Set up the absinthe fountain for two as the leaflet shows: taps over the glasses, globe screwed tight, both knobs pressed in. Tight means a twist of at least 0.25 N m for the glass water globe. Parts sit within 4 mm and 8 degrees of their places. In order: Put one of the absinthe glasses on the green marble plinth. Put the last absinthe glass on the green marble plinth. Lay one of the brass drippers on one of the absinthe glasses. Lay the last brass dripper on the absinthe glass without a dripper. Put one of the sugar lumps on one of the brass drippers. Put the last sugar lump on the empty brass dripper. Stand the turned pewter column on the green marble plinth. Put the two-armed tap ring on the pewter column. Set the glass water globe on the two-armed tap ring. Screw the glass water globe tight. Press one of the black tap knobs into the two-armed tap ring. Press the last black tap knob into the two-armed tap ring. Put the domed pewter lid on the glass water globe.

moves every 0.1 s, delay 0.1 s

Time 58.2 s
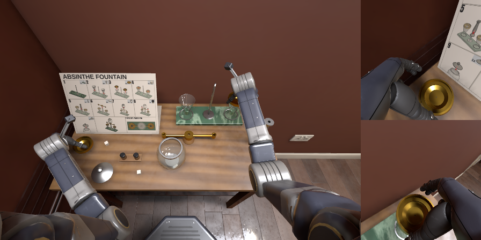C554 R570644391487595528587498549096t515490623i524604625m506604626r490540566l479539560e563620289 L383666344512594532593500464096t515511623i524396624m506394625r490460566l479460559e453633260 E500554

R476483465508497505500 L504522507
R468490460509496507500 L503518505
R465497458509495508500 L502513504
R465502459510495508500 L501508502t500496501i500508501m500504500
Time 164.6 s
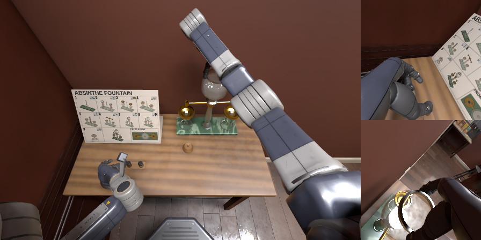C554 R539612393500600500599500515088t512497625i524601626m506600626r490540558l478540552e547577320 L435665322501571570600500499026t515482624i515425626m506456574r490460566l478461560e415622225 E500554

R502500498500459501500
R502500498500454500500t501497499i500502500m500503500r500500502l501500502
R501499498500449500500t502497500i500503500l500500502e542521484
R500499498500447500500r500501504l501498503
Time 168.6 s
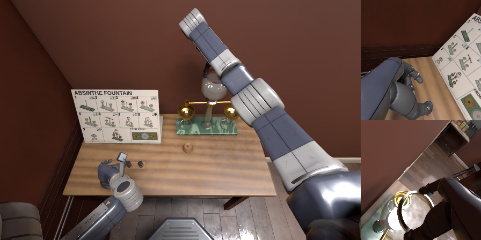C554 R539612392501600501600499508084t517498625i524598627m506596626r490543556l478542551e545575320 L435665321501571570600500499026t515482624i515425626m506456574r490460566l478461560e415622224 E500554

hold
Rt499515501i499495501m500494500
R500499498499497501500t500506501i499498501m500498500
R500499498499491502500t500499500i500501500m500501500
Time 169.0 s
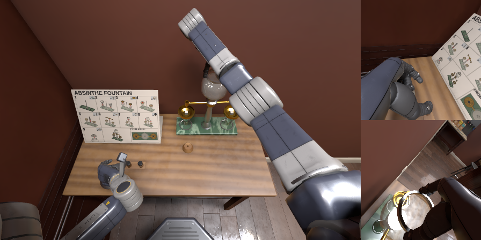C554 R539612392501600500600499507084t518498625i524598627m506596626r490543556l478542551e545575320 L435665321501571570600500499026t515482624i515425626m506456574r490460566l478461560e414622224 E500554

R499499498500484503500t500498500i500502499m500502500
R500499498500472502500t499497500m500503500
R500500498500461501500t499496500m500503500e539526491
R500501499501454501500m500503500
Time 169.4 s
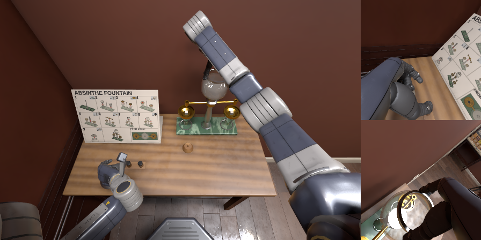C554 R539612392499600499592501539090t518494625i524600626m506599626r490543556l478542551e553582319 L435665321501571570600500499026t515482624i515425626m506456574r490460566l478461560e414622225 E500554

R499500499501450501500
R499500498500447500500i501501500
R499500498500446500500e537514482
R500500498501446501500
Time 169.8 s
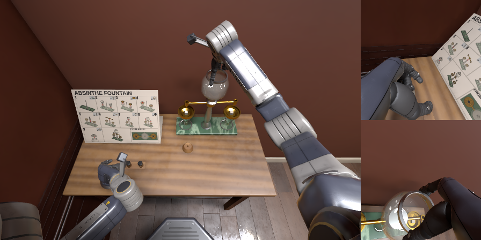C554 R539613392499600499538501593093t517492625i524600626m506601626r490543556l478542551e571592312 L435665322501571570600500499026t515482624i515425626m506456574r490460566l478461560e414622225 E500554

R501499498501446501500i501500500
R501499499501447501500
R501499500500449501500
R501499500500449501500t500499500m500501500
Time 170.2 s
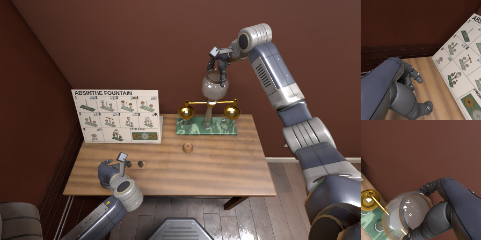C554 R538613392500600499458501591094t517492625i525601626m506601626r490543556l478542551e582595306 L435665322501571571600500499026t515482624i515425626m506456574r490460566l478461560e414622225 E500554

R501499500501449501500t499498499i499502499m500503500r500499502l500499501
R500499500501451501500t498507500i499497500m500494500r500497511l501497509
R500499499501458501500t498512500i499492499m500489499r500497510
R500499498501469501500t499510501i500504499m500489500
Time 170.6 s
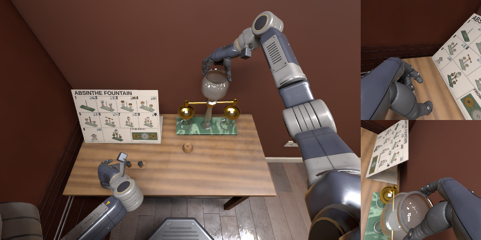C554 R539613393499600499407499538091t517493624i524598627m506599626r490541562l479539556e578585313 L435665322501571570600500499026t515482624i515425626m506456574r490460566l478461560e414622225 E500554

R499499498501484500500t498504503i500504499m500502500
Rt498512504i499500501m500499501r500501498l500501498
Rt499519502i499492502m500494500r500500497l501500497
Rt500520503i499492502r500500497l501500497
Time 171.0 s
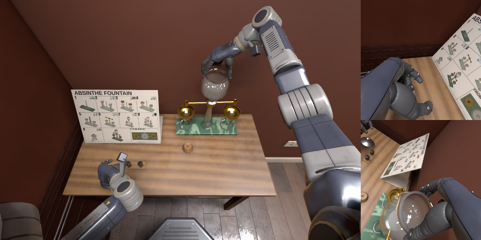C554 R539613392499600500402499518087t516496625i523599626m506597626r490541565l479539558e573577317 L435665322501571570600500499026t515482624i515425626m506456574r490460566l478461560e414622225 E500554

R499500499500506500500t500519502i500493502m500491500r500500497l501500497
R499500499500520499500r500500497e517519489
R499500499499531499500r500500497l500500498
R499500499499537500500r500500497l500500498
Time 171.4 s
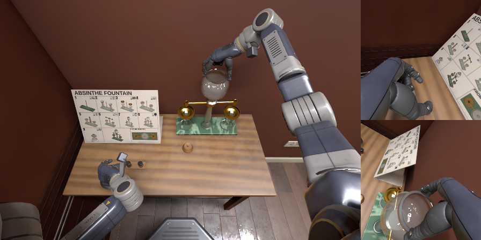C554 R539613392499600500407499537085t516498626i524598627m506596626r490540561l479539555e577581315 L435665322501571570600500499026t515482624i515425626m506456574r490460566l478461560e414622225 E500554

R499500499500541500500l500500498
R499500499500543499500r500501497l500501498
R499499499499542499500
R499499499499542499500
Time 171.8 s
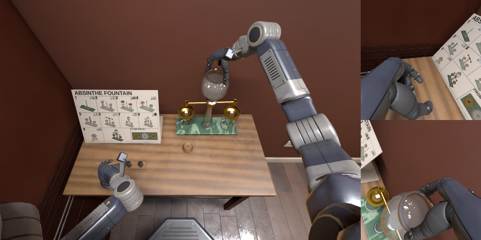C554 R539613393498600499446500584084t516498626i524598627m506597626r490541558l479540552e583592307 L435665322501571570600500499026t515482624i515425626m506456574r490460566l478461560e414622225 E500554

R499500499499542499500t500517501i499493501r499501499l500501499e494502502
R499500499499542499500
R500499499499542499500
R500499499499542499500m500490500r500502499l500501499
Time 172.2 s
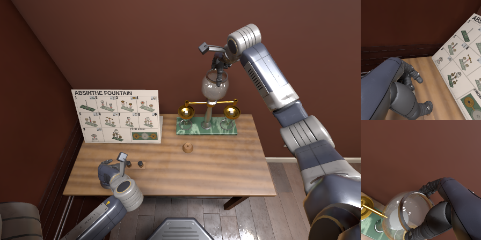C554 R539613393498600500506500600084t515499626i524598626m506597626r490542557l478541551e580594307 L435665322501571570600500499026t515482624i515425626m506456574r490460566l478461560e414622225 E500554

R500499499498542499500
R500499499498542500500e471483517
R500499498498542500500
R501499498498542500500
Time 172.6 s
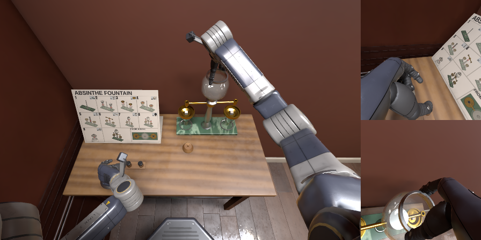C554 R539613393499600501565500576084t515499626i524598626m506597625r490543556l478542550e570590313 L435665322501571570600500499026t515482624i515425626m506456574r490460566l478461560e415622225 E500554

R501499498498541500500
R500499498499539500500
R501499498499536501500
R501498497499527501500t503516502m500489500
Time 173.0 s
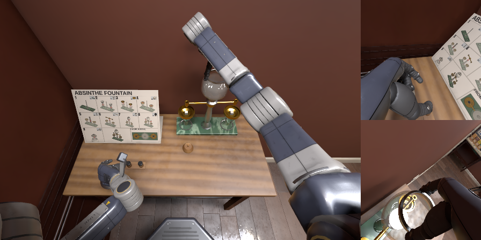C554 R539613393500600500597500525084t514499626i524598626m506598625r490543556l478542550e553581319 L435665321501571570600500499026t515482624i515425626m506456574r490460566l478461560e415622224 E500554

R501498496499513501500
hold
hold
R501499498t499512501i499494501m500491500
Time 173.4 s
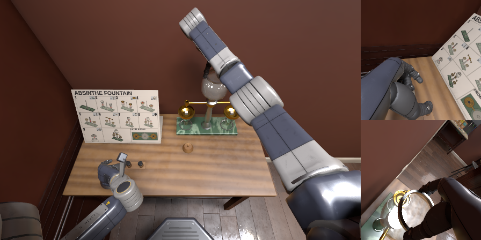C554 R539613392500600499600500507084t518499626i524598626m507597625r490543556l478542550e545574320 L435665321501571570600500499026t515482624i515425626m506456574r490460566l478461560e414622224 E500554

R500499498500498501500t499505500i499498500m500497500
R500499498501492501500t500499500i500501500m500501500
R501499498501484501500t500498500i500502500m500502500
R501499498500471501500t499497500i500502500m500503501e532522495
